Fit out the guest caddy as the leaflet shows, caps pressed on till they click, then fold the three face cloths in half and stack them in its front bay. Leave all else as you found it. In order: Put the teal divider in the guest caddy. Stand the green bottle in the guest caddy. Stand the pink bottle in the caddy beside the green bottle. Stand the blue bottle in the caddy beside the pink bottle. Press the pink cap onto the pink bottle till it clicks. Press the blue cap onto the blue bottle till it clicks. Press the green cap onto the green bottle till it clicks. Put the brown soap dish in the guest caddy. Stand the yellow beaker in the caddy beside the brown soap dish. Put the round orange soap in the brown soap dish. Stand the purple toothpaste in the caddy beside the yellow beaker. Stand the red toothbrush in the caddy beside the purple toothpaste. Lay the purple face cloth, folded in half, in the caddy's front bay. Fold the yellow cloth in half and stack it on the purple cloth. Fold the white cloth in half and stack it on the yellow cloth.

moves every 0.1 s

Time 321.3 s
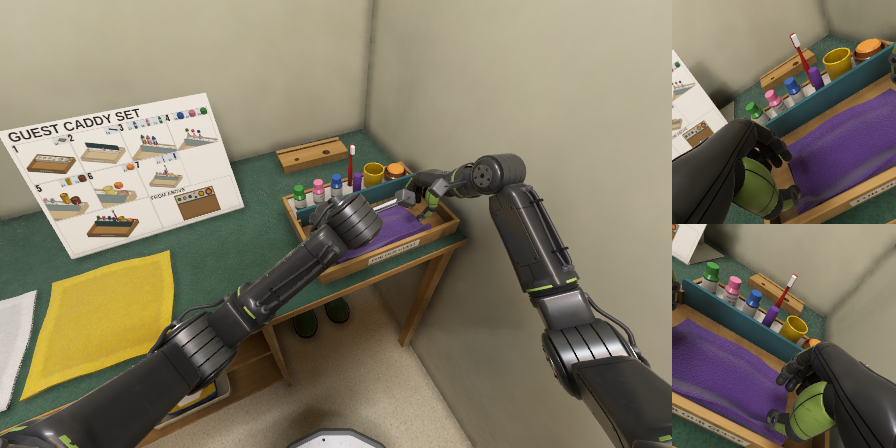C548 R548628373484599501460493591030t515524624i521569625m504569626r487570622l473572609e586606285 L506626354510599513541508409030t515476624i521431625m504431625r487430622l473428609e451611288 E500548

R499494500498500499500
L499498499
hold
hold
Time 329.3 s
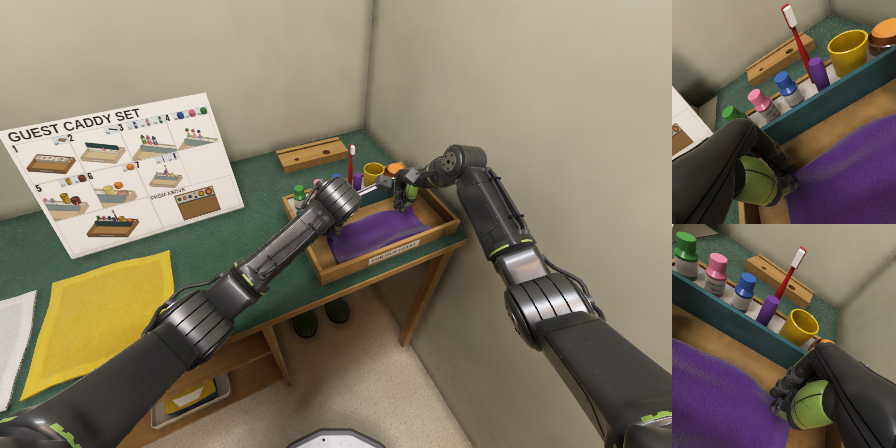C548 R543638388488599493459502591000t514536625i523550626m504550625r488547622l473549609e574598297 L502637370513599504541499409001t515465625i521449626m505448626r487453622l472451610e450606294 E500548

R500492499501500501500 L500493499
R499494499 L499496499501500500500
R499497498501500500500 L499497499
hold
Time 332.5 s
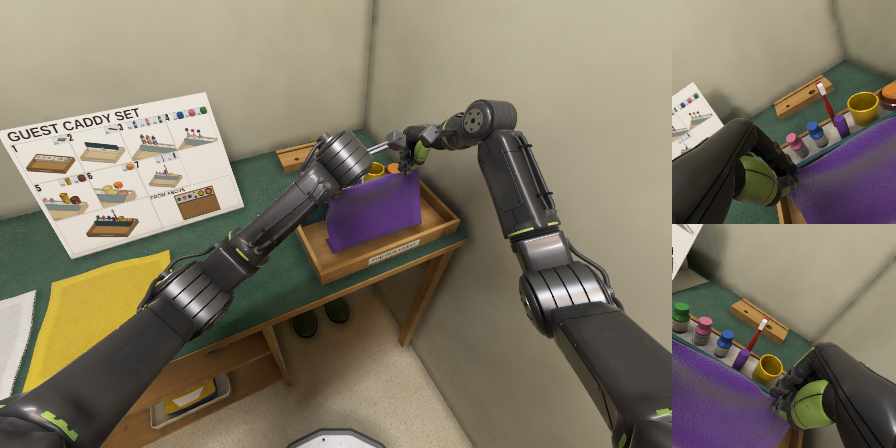C548 R542610390482598507458486590000t514537625i523550626m503550625r488547622l473549609e578594299 L501609372507598518542513410001t515464625i521449626m505448626r487453622l472451610e450597300 E500548

hold
hold
hold
hold
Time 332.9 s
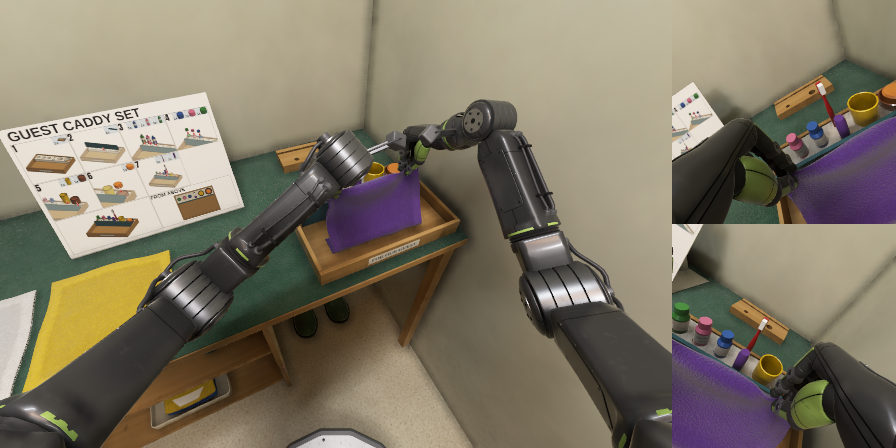C548 R542611390482598507458486590000t514537625i523550626m503550625r488547622l473549609e578594299 L501609372507598518542513410001t515464625i521449626m505448626r487453622l472451610e450597300 E500548

hold
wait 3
R499495500501500501500 L499494499501500500500
R498490501502500501500 L498490500502500501500
R498485502503500501500 L498486502503500501500
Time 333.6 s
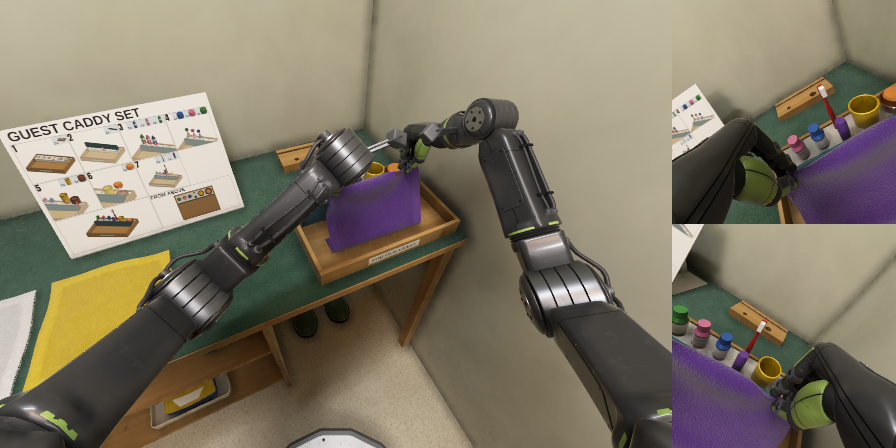C548 R542609391481598508458485590000t514537625i523550626m503550625r488547622l473549609e578593299 L500607372506598519542515410001t515464625i521449626m505448626r487453622l472451610e450596301 E500548

R497483502503500501500 L497484503504500502500
R497483503503500501500 L497482503504500502500
R497483503504500502500 L497483503503500501500
R496484505504500502500 L496485505503500501500
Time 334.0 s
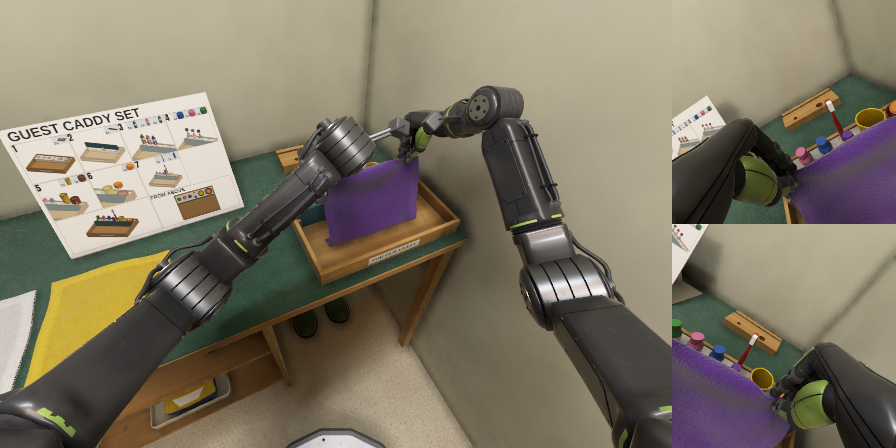C548 R541602393479597513459479589000t514537625i523550626m503550625r488547622l473549609e578591300 L500600374504597524542520411001t515464625i521449626m505448626r487453622l472451610e450594303 E500548

R495487506503500501500 L495487507503500502500
R495490508502500501500 L494490508503499501500
R495493509502500501500 L494493509503500501500
R495495508502500501500 L495495508
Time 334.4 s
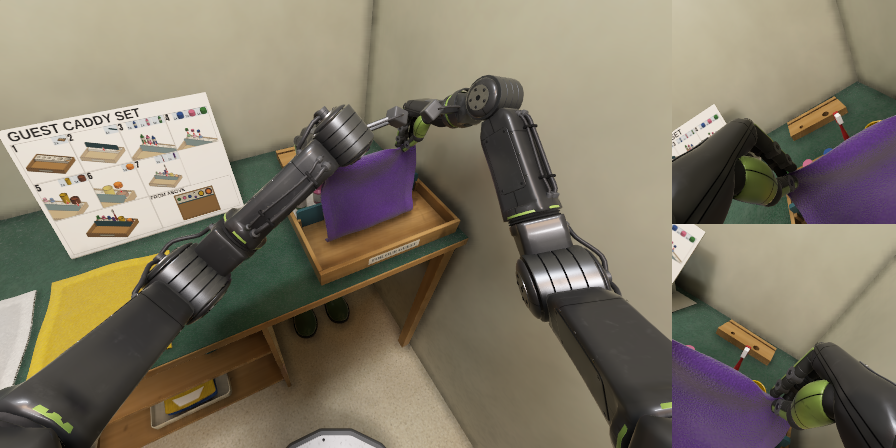C548 R539598397477596516459476588000t514537625i523550626m503550625r488547622l473549609e576589302 L498597378502596528541525412001t515464625i521448626m505448626r487453622l472451610e450591304 E500548

R495496506502500500500 L496496506501500500500
L497497503
L499498500501500500500
hold
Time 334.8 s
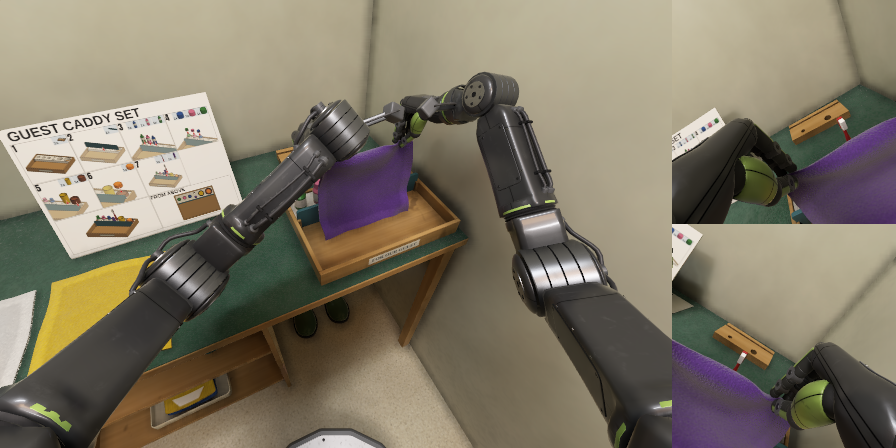C548 R538597399477596518459474587000t514537625i523550626m503550625r488547622l473549609e575588303 L497596380502596529541526413001t515464625i521448626m505448626r487453622l472451610e449590304 E500548

hold
R499499499
hold
hold
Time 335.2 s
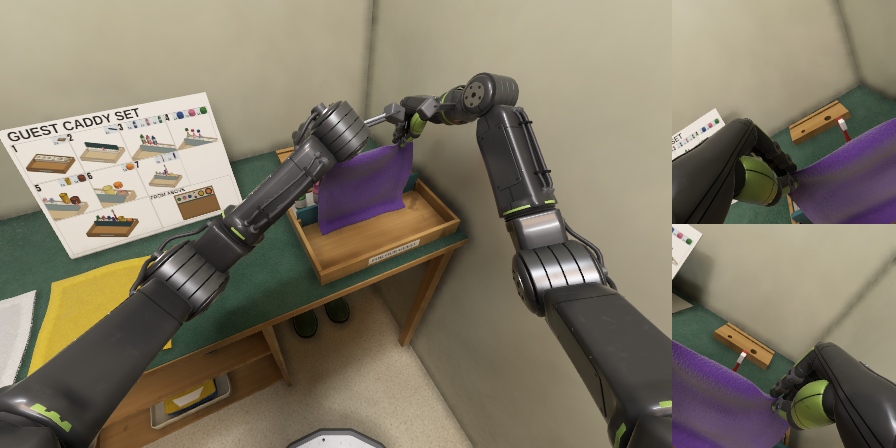C548 R538598399477596518459474587000t514537625i523550626m503550625r488547622l473549609e575588303 L497596380502596529541526413001t515464625i521448626m505448626r487453622l472451610e449590304 E500548

hold
hold
hold
hold
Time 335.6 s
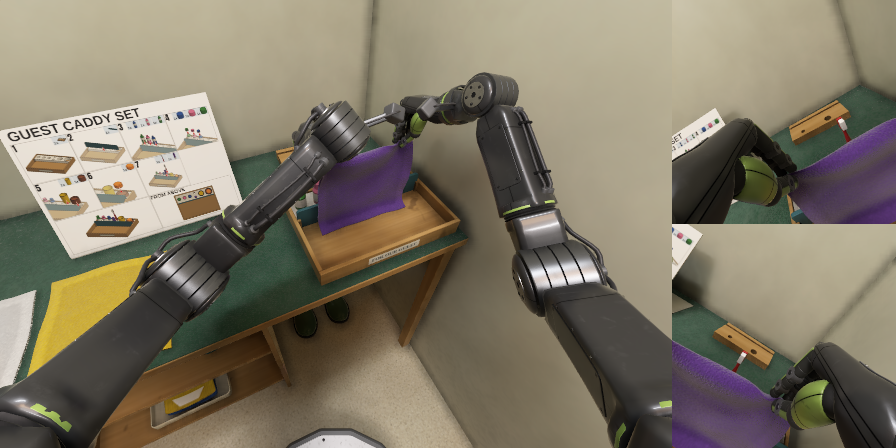C548 R538598399477596518459474587000t514537625i523550626m503550625r488547622l473549609e575588303 L497596380502596529541526413001t515464625i521448626m505448626r487453622l472451610e449590304 E500548

hold
hold
hold
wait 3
R499496499 L498496499
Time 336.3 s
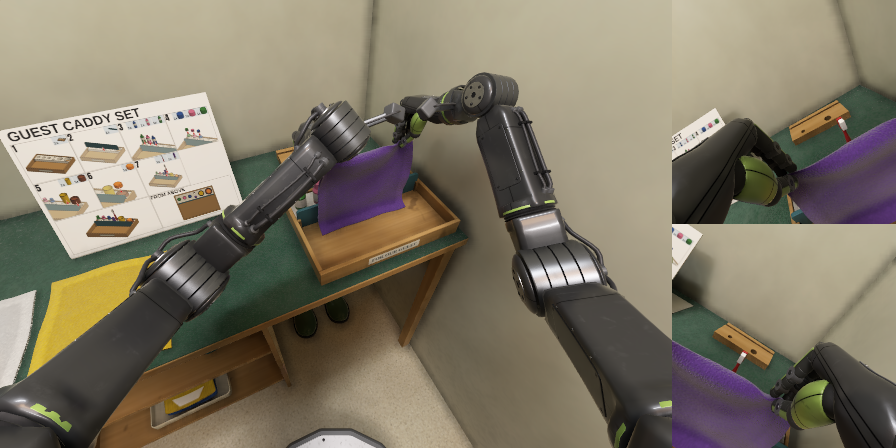C548 R538598399477596518459474587000t514537625i523550626m503550625r488547622l473549609e575588303 L497596380502596529541526413001t515464625i521448626m505448626r487453622l472451610e449590304 E500548

R499493499 L498493500
R498490499 L498491500
R498490499 L498491499
R498490500 L498491499
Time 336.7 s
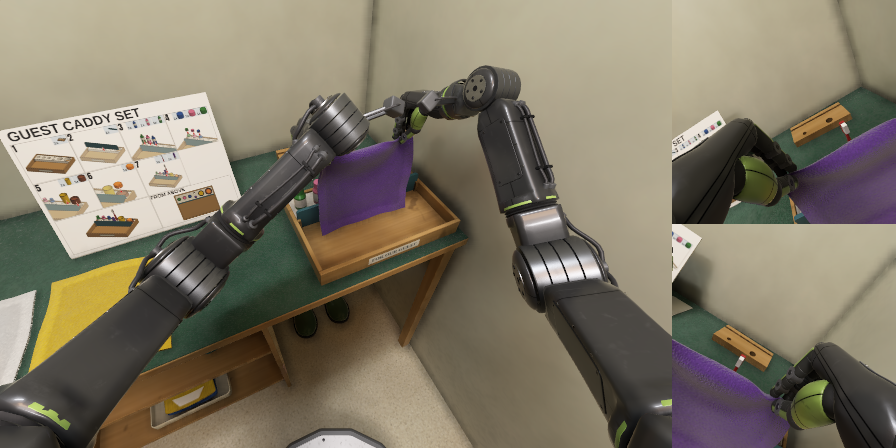C548 R538595399477596518459474587000t514537625i523550626m503550625r488547622l473549609e575586304 L496593381502596529541526413001t515464625i521448626m505448626r487453622l472451610e449589305 E500548

R498491500 L499492500
L499495500
hold
hold
